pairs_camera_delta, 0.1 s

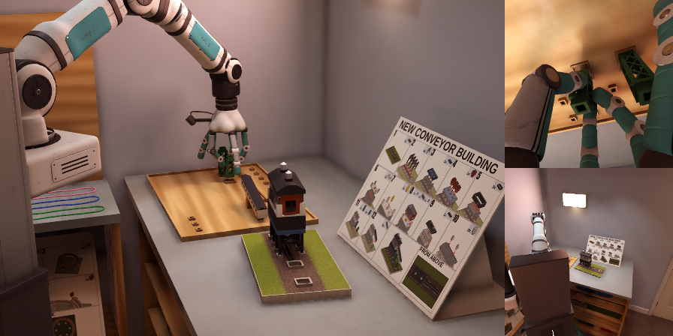R -66 -18 2044, 2 96 30, 82 -18 54, 16, tips 0 -17 146, 93 -31 143, 7 9 143, -11 17 147, -91 -30 144. Base. Camera 661, -2 -95 -30

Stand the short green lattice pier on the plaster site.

position x=+3 y=-9 z=-16 grip=-15 thumb thumb_x=+0 thumb_y=+7 thumb_z=-3 index index_x=-3 index_y=+1 index_z=+1 middle middle_x=+0 middle_y=+0 middle_z=+0 ring ring_x=+4 ring_y=-10 ring_z=-5 little little_x=+1 little_y=+0 little_z=+1 | base forward=+0 left=+0 turn_left=+0.0
